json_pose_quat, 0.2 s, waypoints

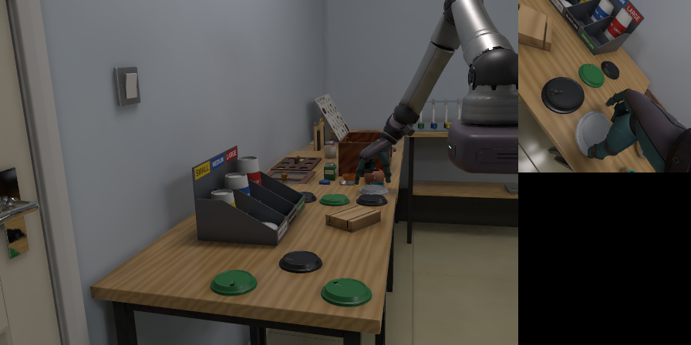R 358 -343 44, 0 0 -100, 93 36 0, 60, tips 15 -5 124, 15 98 125, 6 44 74, -10 40 66, -21 39 60. Base. Camera 229 1168 427, 31 -92 -22, -95 -31 -5
{"arm": {"position": [0.358, -0.343, 0.044], "rotation": [0.001, 0.566, 0.824, 0.000], "gripper": 0.060, "thumb": [0.015, -0.005, 0.124], "index": [0.015, 0.098, 0.125], "middle": [0.006, 0.044, 0.074], "ring": [-0.010, 0.040, 0.066], "little": [-0.021, 0.039, 0.060]}, "base": [0.000, 0.000, 0.000]}

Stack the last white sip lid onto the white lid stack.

{"arm": {"position": [0.353, -0.356, 0.037], "rotation": [0.000, 0.574, 0.819, 0.000], "gripper": 0.061, "middle": [0.006, 0.043, 0.074], "little": [-0.022, 0.039, 0.059]}}
